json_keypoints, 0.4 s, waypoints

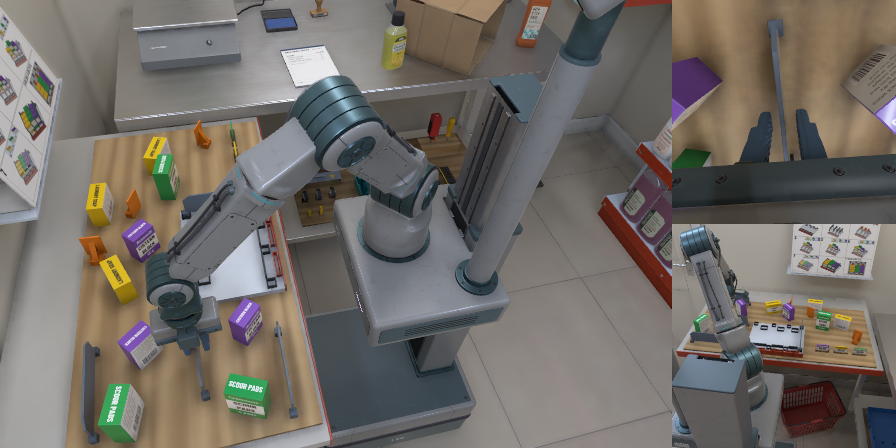R 505 183 57, 0 0 -100, -100 -7 0, 24. Base. Camera 379 640 918, -18 -62 -77, -97 23 4
{"arm": {"points": [505.3, 182.7, 176.8, 527.3, 184.2, 56.8, 483.3, 181.0, 56.8]}, "base": [0.0, 0.0, 0.000]}

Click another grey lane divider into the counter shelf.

{"arm": {"points": [506.0, 181.9, 177.2, 516.0, 182.6, 57.2, 496.0, 181.1, 57.2]}}
